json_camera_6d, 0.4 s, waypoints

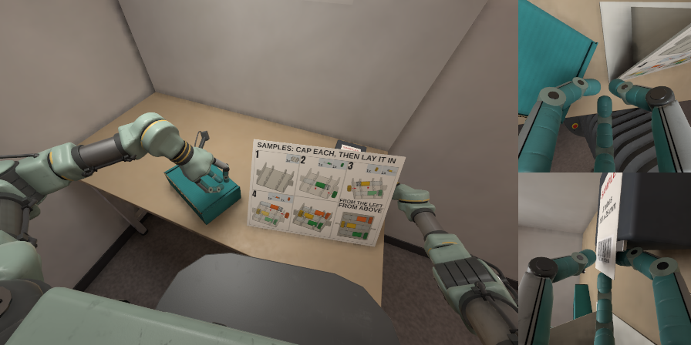R 344 -28 797, -56 -49 67, -14 85 50, 23, tips 0 -20 147, 17 10 146, -17 10 146. L -115 28 629, 47 47 75, 84 -49 -22, 12, tips 0 14 147, 12 -7 147, -12 -7 147. Base. Camera 665, 0 -64 -77
{"right": {"position": [0.344, -0.028, 0.797], "rotation": [0.816, -0.187, 0.546, -0.141, 0.853, 0.503], "gripper": 0.023, "thumb": [0.000, -0.020, 0.147], "index": [0.017, 0.010, 0.146], "middle": [-0.017, 0.010, 0.146]}, "left": {"position": [-0.115, 0.028, 0.629], "rotation": [-0.266, -0.737, 0.622, 0.843, -0.491, -0.220], "gripper": 0.012, "thumb": [0.000, 0.014, 0.147], "index": [0.012, -0.007, 0.147], "middle": [-0.012, -0.007, 0.147]}, "base": [0.000, 0.000, 0.000]}

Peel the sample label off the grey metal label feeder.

{"right": {"position": [0.345, -0.028, 0.797], "rotation": [0.816, -0.187, 0.546, -0.141, 0.853, 0.503], "gripper": 0.008, "thumb": [0.000, -0.011, 0.147], "index": [0.011, 0.006, 0.147], "middle": [-0.010, 0.006, 0.146]}, "left": {"position": [-0.115, 0.028, 0.629], "rotation": [-0.266, -0.737, 0.622, 0.843, -0.490, -0.221], "gripper": 0.013, "thumb": [0.000, 0.014, 0.147], "index": [0.012, -0.007, 0.147], "middle": [-0.012, -0.007, 0.147]}, "base": [0.000, 0.000, 0.000]}
